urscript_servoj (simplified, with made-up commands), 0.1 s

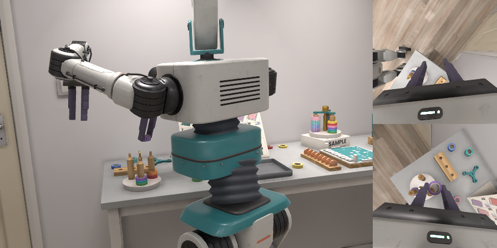R joints 96 21 -91 106 -102 82 -113, 474 -10 191, 32 10 -94, 33 -95 0, 43. L joints 111 24 -99 61 -79 106 -38, 561 230 297, -5 15 -99, 96 29 0, 56. Torso joints 378. Base. Camera -773 776 509, 76 -62 -19, -63 -77 -5
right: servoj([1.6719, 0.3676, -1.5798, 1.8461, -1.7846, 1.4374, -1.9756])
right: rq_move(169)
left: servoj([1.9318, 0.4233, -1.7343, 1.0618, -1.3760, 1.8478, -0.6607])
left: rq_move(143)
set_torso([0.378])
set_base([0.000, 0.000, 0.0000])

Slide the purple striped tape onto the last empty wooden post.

right: servoj([1.6447, 0.2446, -1.5867, 1.7189, -1.8039, 1.3921, -2.0495])
right: rq_move(195)
left: servoj([1.9104, 0.4542, -1.7426, 1.0675, -1.4211, 1.8139, -0.8578])
